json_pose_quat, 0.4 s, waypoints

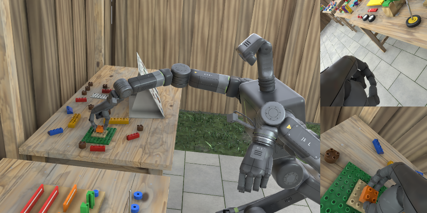R 784 -178 47, 0 0 -100, 98 -20 0, 26, tips 16 24 124, 24 65 126, 6 66 125, -10 43 56, -22 41 51. L 331 480 182, 0 0 -100, -54 -84 0, 0, tips 16 -40 106, 20 -52 107, 7 -44 67, -10 -41 60, -21 -40 55. Base. Camera 665 1186 724, -11 -92 -38, -99 9 6
{"right": {"position": [0.784, -0.178, 0.047], "rotation": [0.001, -0.774, -0.633, 0.002], "gripper": 0.026, "thumb": [0.016, 0.024, 0.124], "index": [0.024, 0.065, 0.126], "middle": [0.006, 0.066, 0.125], "ring": [-0.010, 0.043, 0.056], "little": [-0.022, 0.041, 0.051]}, "left": {"position": [0.331, 0.480, 0.182], "rotation": [0.002, 0.960, -0.281, 0.000], "gripper": 0.000, "thumb": [0.016, -0.040, 0.106], "index": [0.020, -0.052, 0.107], "middle": [0.007, -0.044, 0.067], "ring": [-0.010, -0.041, 0.060], "little": [-0.021, -0.040, 0.055]}, "base": [0.000, 0.000, 0.000]}

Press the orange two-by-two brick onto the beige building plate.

{"right": {"position": [0.787, -0.178, 0.044], "rotation": [0.003, -0.776, -0.630, -0.006], "gripper": 0.011, "thumb": [0.018, 0.050, 0.116], "index": [0.022, 0.051, 0.121], "middle": [0.006, 0.055, 0.121], "ring": [-0.010, 0.042, 0.056], "little": [-0.022, 0.042, 0.051]}, "left": {"thumb": [0.018, -0.041, 0.105], "index": [0.020, -0.050, 0.106], "ring": [-0.010, -0.042, 0.060], "little": [-0.022, -0.040, 0.055]}}
